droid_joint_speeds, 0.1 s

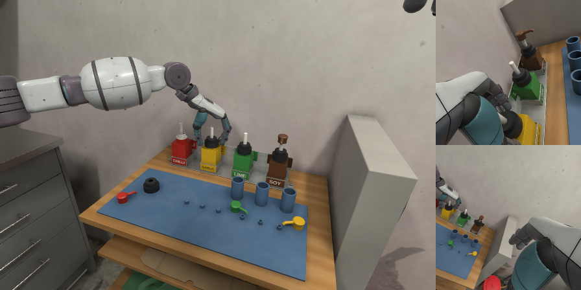R joints 131 70 -52 122 -88 108 -130, 520 -330 509, 0 0 -100, 100 0 0, 119, tips 21 -14 152, 30 130 154, 6 130 155. L joints 106 31 -77 71 85 -59 -10, 920 87 118, -1 1 -100, -68 73 1, 58, tips 21 -18 153, 30 -97 155, 6 -96 154. Torso joints 450. Camera 255 -270 472, 80 40 -44, 46 -89 2

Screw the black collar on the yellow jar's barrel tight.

[-0.01, 0.01, -0.01, 0.01, 0.00, -0.01, 0.00, 0.00, 0.000, 0.000, 0.000, 0.000, 0.000, 0.000, 0.000, 0.000, 0.000, -0.02, 0.01, -0.05, 0.35, -1.13, -0.25, 1.95, 0.53, 0.002, -0.009, 0.000, 0.000, 0.000, 0.000, 0.000, 0.000, 0.000, 0.006]
